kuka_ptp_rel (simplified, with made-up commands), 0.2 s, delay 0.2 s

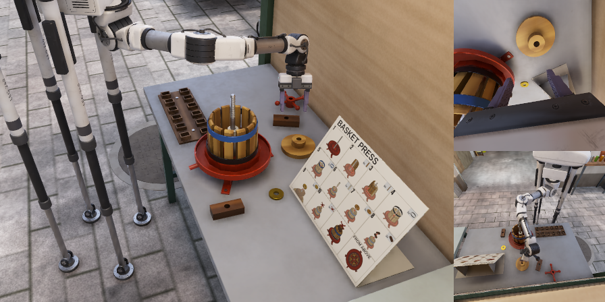R joints 33 97 -105 75 84 -90 -54, 857 -37 923, 3 -35 -94, 99 12 -1, 69. Torso joints 685. Base. Camera 782 -1337 1798, -10 76 -64, 99 12 -1

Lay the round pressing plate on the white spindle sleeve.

PTP_REL {A1 -2.24, A2 -3.72, A3 -0.92, A4 -4.53, A5 -2.31, A6 1.89, A7 -0.58}
